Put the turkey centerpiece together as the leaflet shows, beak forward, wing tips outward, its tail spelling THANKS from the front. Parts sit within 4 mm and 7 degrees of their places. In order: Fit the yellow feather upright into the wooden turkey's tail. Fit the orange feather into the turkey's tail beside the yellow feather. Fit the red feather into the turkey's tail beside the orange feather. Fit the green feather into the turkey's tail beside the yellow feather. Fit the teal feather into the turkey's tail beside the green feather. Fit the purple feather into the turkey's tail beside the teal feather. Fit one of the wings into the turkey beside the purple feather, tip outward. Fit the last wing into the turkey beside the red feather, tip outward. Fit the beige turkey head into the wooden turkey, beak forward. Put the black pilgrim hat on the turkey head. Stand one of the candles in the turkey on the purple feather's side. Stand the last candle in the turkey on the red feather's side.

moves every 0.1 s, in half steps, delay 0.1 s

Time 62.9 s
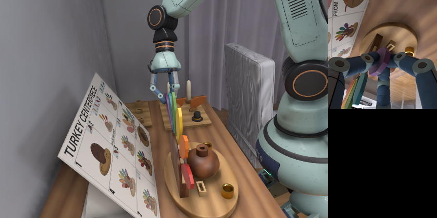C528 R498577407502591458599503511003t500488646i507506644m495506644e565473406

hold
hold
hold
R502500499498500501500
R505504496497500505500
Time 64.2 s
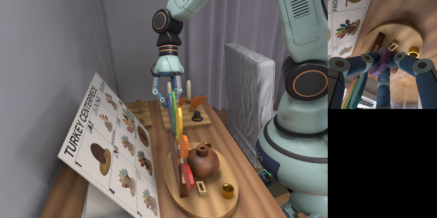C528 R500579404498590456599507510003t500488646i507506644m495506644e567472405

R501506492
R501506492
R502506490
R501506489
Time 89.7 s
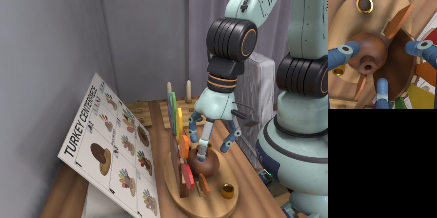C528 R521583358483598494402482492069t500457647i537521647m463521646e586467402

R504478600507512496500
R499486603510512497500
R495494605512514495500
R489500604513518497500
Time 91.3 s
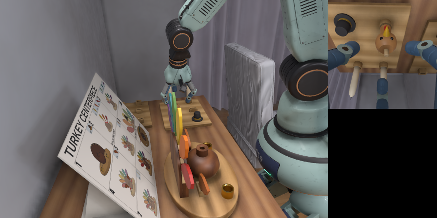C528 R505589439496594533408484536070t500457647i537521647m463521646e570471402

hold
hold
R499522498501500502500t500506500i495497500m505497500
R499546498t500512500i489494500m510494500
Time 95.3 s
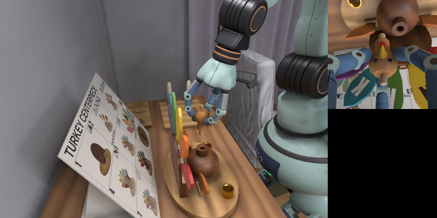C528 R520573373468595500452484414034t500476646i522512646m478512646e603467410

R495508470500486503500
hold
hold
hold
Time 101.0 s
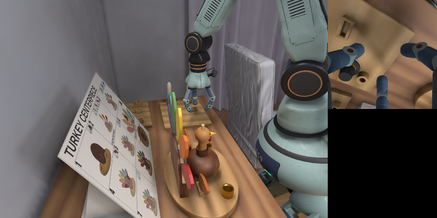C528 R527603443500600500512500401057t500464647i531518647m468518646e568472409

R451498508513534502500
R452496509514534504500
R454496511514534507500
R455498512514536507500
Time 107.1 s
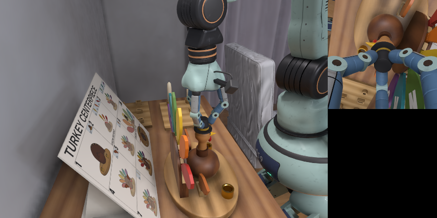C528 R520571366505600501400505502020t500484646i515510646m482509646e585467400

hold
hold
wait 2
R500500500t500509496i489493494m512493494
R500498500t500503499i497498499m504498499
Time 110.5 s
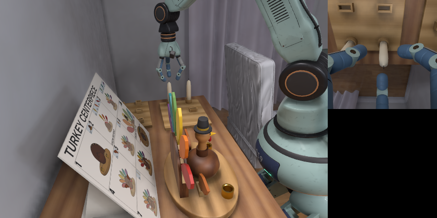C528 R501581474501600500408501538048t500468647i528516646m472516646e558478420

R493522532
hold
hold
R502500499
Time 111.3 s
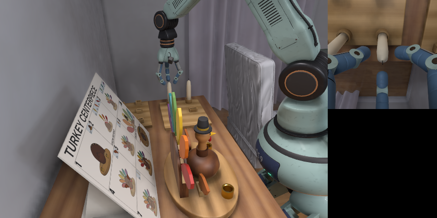C528 R500589480500600500408500539034t500475647i522513647m478512647e554482426

R500544500t500511500i489494500m510494500
R500528500t500504498i495497498m505497498
R502518499t500508496i490494494m511494494
Rt500512493i484491490m516491490
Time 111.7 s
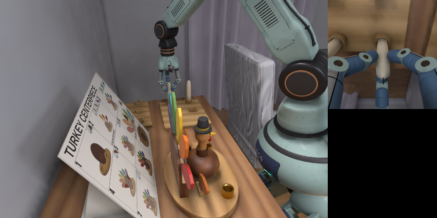C528 R500596480500600500408500539017t500484647i514508647m485508647e551485429

hold
Ri485492492m515492492
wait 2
R500502500
R500484500
R500466497
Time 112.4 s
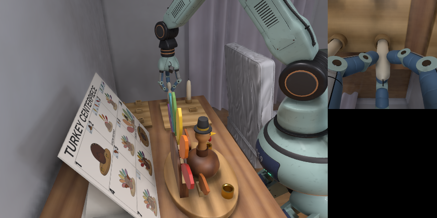C528 R500597480500600500408500539015t500486645i513508646m486507645e551485429

R505454488
R513454473
R521460451
R525470431
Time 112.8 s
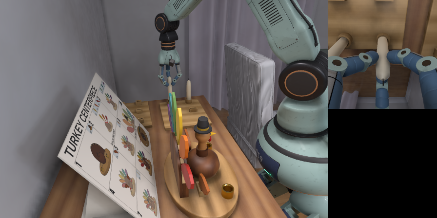C528 R501588477500600500408500539015t500486646i514508646m486507645e555481425

R529476414
R530482406
R530488403
R529492404
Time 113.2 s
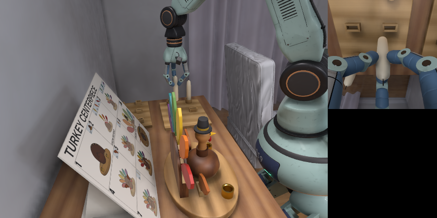C528 R508583459500600501408500539015t500486646i514508646m486507645e565474412

R527496403
R526500401
R527502403
R527504403
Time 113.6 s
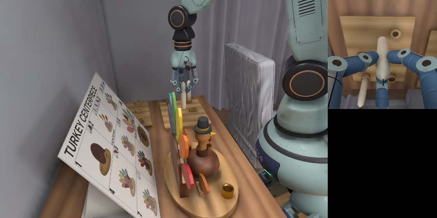C528 R514582438500600501408499539015t500486646i514508646m486507645e576469403

R526506401
R523508401
R523508401
R524510403
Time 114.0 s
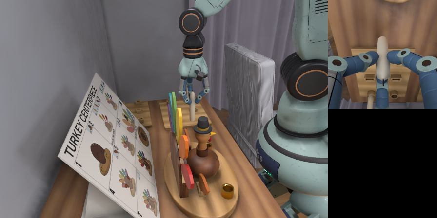C528 R520583416500600501408499539015t500486646i514508646m486507645e586467398

R524512405
R521514414497502500500
R518512429
R515508447
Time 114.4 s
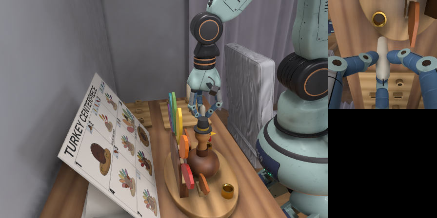C528 R525586396500600501408499539015t500486646i514508646m486507645e591467400

R508504472
R503502492
hold
hold
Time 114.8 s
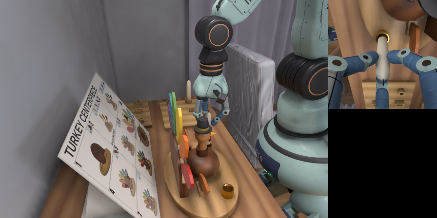C528 R527587389500600501408499540015t500486646i514508646m486507645e592467401

hold
R499502498
R497504500497500500500i485491492m516493492
R498508501
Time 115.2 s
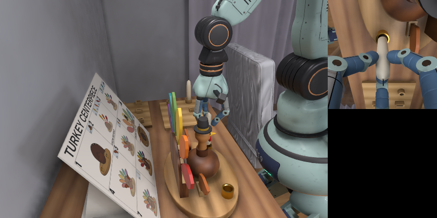C528 R527587389500600500408500539015t500486646i514508646m486507645e591467401

R500510500
R502510499
R500510500
R500512500
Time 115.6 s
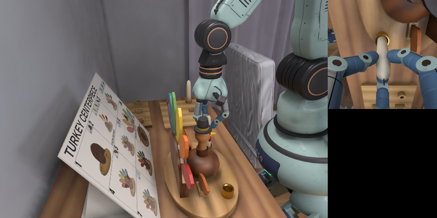C528 R527589389500600499408500540015t500486646i514507646m487508646e590467400

R500512500
R500512500
R500510500
R500510500
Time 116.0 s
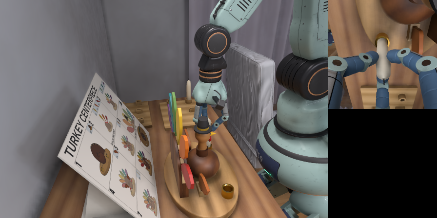C528 R527592389500600499408500539015t500486646i514507646m487508646e587467400

R500512500
R500512500t500511495i484492491m514491492
hold
hold
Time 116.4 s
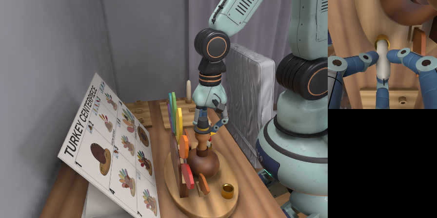C528 R527594389500600499408500539014t500486646i514507646m487508646e585467400

Rt500508496i488494493m511494494
R500500500t500503499i496498498m504498498
Rt500499500i501500500m499501500
Rt500497500i503501500m497502500
Rt500495500i504502500m496502500
R500496500t500484500i513508500m486508500
R500474500m488507500
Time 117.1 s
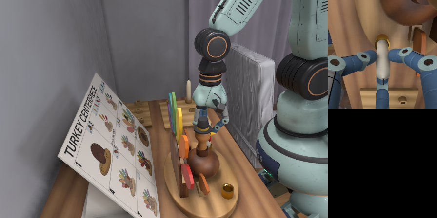C528 R527594389500600499408500539021t500482646i517508646m484509646e585467400

R500450500i509506500
R499440511i503503500m496502500
R495444525m499501501
R488458544
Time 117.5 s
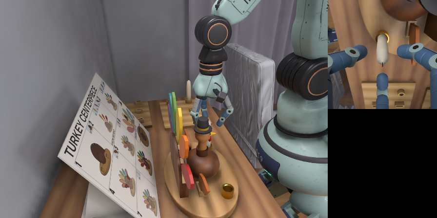C528 R527585390500600499408500539048t500468646i528516646m473516646e593466401

R479474565
R474490583
R472500593
R471504599503500500500
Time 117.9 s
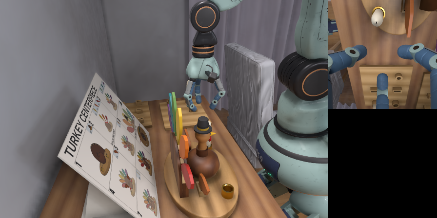C528 R523579403500600498408501539048t500468646i528516646m472516647e595466398

R475506600
R481506603
R482506605
R486506604
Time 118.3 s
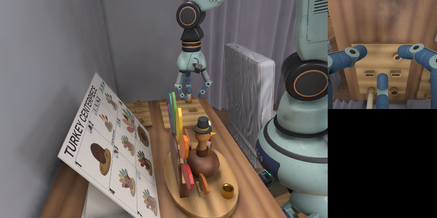C528 R518579425500600498408501539048t500468646i527516646m472516647e584468399

R489506604
R495504605
R499504603504500499500
R506504605
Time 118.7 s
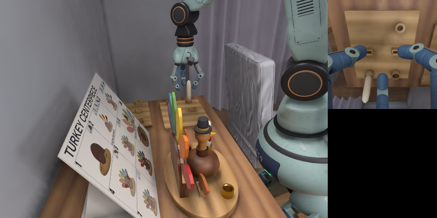C528 R516580448500600498408501539048t500468646i527516646m472516647e574470405

R510506604
R518512601
R523516594
R524520574
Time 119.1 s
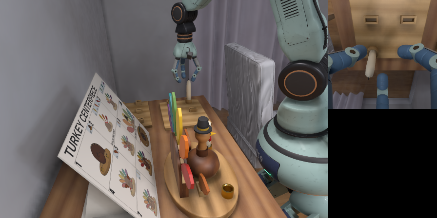C528 R518581470500600499408501539048t500468646i527516646m472516647e567473415

R523522554
R515514527
hold
R500502500
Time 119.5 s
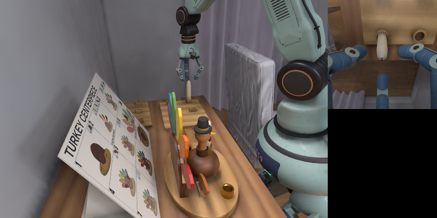C528 R522585482500600500408501539048t500468646i527516646m472516647e564476423

hold
hold
hold
R499522498t500511501i491494501m510494500
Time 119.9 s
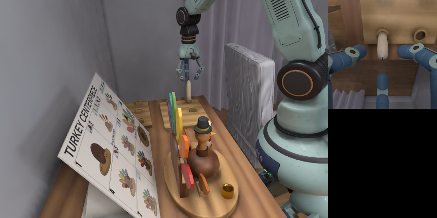C528 R522585483500600500408500539048t500468646i527516646m472516647e564476423

R499544498
R500550500500498500500t500511500i490494500m511493500
R500542500t500513499i488493499m511493499
R500530500t500504499i495498498m504498498
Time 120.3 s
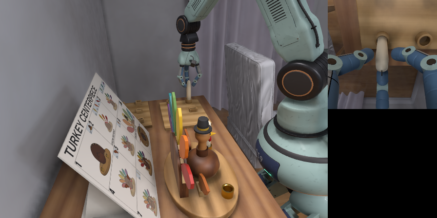C528 R522593482500600500408500539028t500478647i520511647m481511647e562478425

R500518500t500507497i491495495m509495495
Rt500510495i486492492m514492492
Rt500513494i485491492m515491492
hold
hold
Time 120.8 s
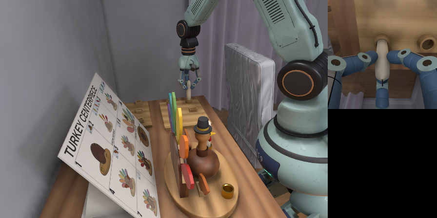C528 R522597482500600500408500538015t500485645i513508645m487507645e560479427

hold
R500498500
R500482500
R500462497
R500454484506500500500
R500456469513500500500
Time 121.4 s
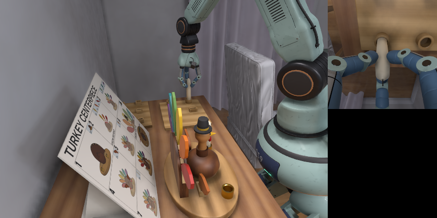C528 R522593482500600500408500539015t500485646i513508645m487507645e562478425

R504462444523500496500
R510466423529500494500
R516472408532502494500
R518476401532502494500
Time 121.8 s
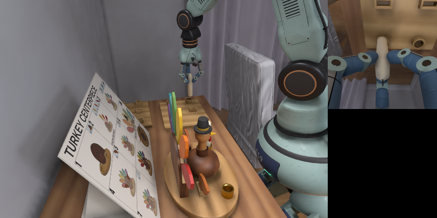C528 R523585471503599516408496538015t500485646i513508645m487507645e570471410

R519480397527500495500
R522482397522500495500
R523484398517502496500
R522488397516502497500
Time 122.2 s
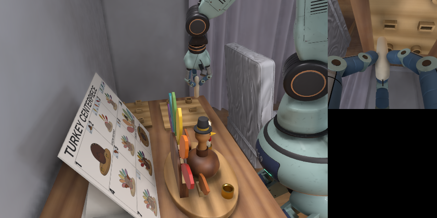C528 R528580450506593537408491537015t500485646i513508645m487507645e586467398

R522490397510500497500
R521492398503500497500
R519494399499502498500
R518494398496502498500
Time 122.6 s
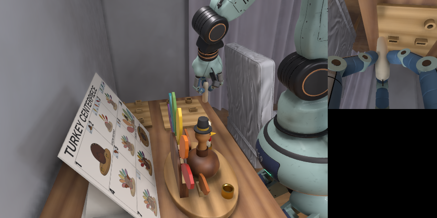C528 R532577427506588546407488536015t500485646i513508645m487507645e596466400

R516494396492502499500
R516496396486502502500
R515500395480502501500
R512500395476502500500
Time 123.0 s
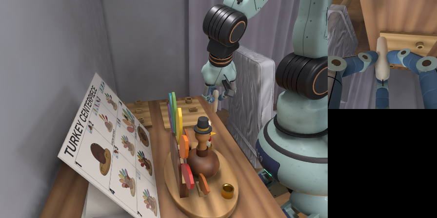C528 R536576405505590542408488537015t500485646i513508645m487507645e597466405

R508502396473502502500
R506504397470502502500
R504508397470500502500
R498512396471500503500
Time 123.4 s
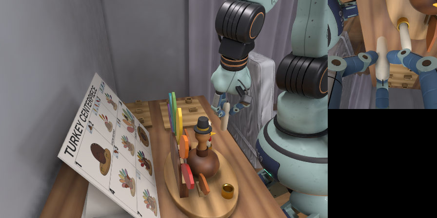C528 R539576382503597526408493539015t500485646i513508645m487507645e595467407

R492516396471502503500
R486520398476502502500
R480526409482500500500
R475532419484500500500
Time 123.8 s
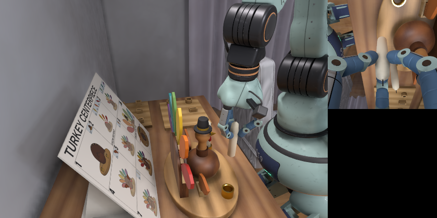C528 R538580360500600508408497540015t500485646i513508645m487507645e589467404

R475532440
R479528460
R486518478497500500500t500512494i487491493m513492493
hold
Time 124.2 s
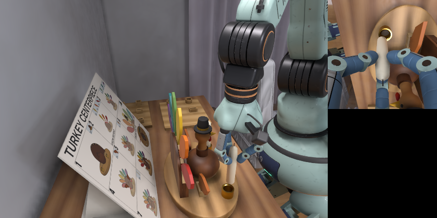C528 R533586346500600501408499539015t500485646i513508645m487507645e578469395

hold
hold
R498502501497500503500
R498506504495500504500
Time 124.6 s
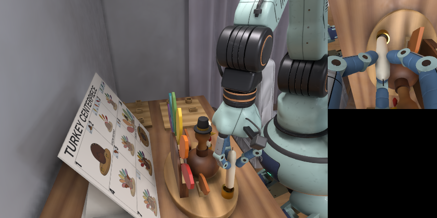C528 R532587345500600501408500539015t500485645i514507646m487507645e578469394

R501508504495500504500
R501510502
R500510500
R499512498
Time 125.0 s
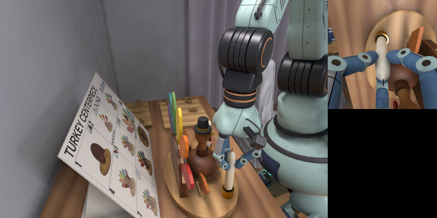C528 R532589345497600498408499539015t500485645i514507646m487507645e578469395

R500512500
R500512500
R500510500
R500510500
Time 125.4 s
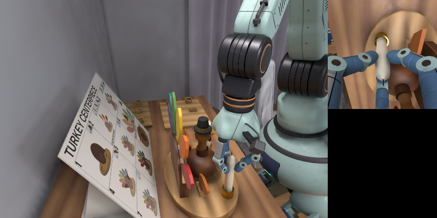C528 R532591345498600498408499539015t500485645i514507646m487507645e577469394

R500510500
R500512500
R500512500
R500508500
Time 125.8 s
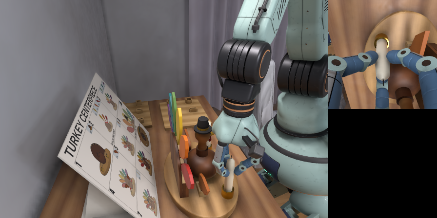C528 R532594345498600498408499539015t500485645i514507646m487507645e575470392

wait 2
Rt500506497i493495496m506496497
R500500500t500501500i499500500m501500500
Rt500498500i502501500m498501500
Rt500496500i504502500m496502500
Rt500489500i509505500m490505500
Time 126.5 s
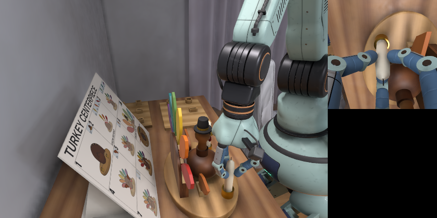C528 R532594345498600498408499539017t500483646i515508646m486508646e575470392

R500498500t500487500i511507500m489507500
R500480500t500490501m491505501
R500458497i505503501
R502436490
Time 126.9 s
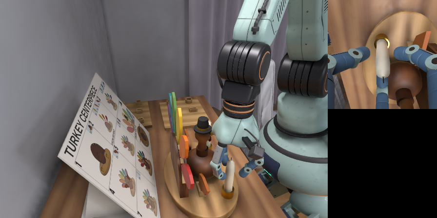C528 R532593345498600498408499539041t500471646i524514646m476514646e576470393

R506424482
R512418471
R518418463
R518428463
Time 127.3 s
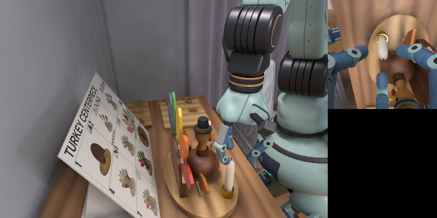C528 R534577341497600498408498539045t500470647i526515647m474515647e583468399

R514444467
R506468479
hold
hold
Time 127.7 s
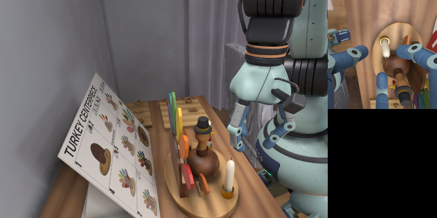C528 R537565335497600498408498539044t500470647i526515647m474515647e585467402

hold
hold
hold
hold
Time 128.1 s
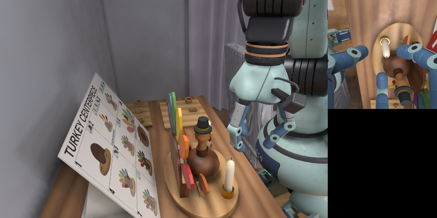C528 R537565335497600498408499539044t500470647i526515647m474515647e584467402

hold
hold
hold
hold
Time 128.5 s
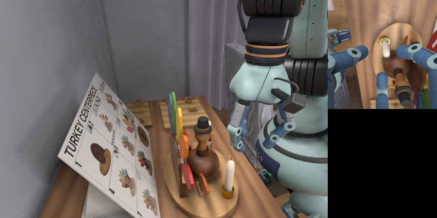C528 R537565335497600498408499539044t500470647i526515647m474515647e584467401

done
